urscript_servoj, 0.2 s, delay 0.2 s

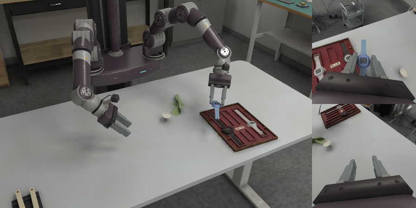R joints 22 29 46 46 -127 -64 -110, 595 -233 114, 36 63 -69, 87 -49 1, 50. L joints 12 34 21 72 -116 -41 -99, 650 177 141, 54 -49 -68, -66 -75 1, 40. Torso joints 559. Base. Camera 1473 -605 869, -72 41 -56, 49 87 1
servoj([0.3845, 0.5022, 0.8070, 0.7991, -2.2208, -1.1157, -1.9161]) # right
rq_move(120) # right
servoj([0.2062, 0.5902, 0.3607, 1.2558, -2.0262, -0.7180, -1.7299]) # left
rq_move(148) # left
set_torso([0.559])
set_base([0.000, 0.000, 0.0000])

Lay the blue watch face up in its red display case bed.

servoj([0.2558, 0.5853, 0.3582, 1.2708, -1.9873, -0.5365, -1.6007]) # left
rq_move(154) # left
set_base([0.000, 0.000, 0.0002])
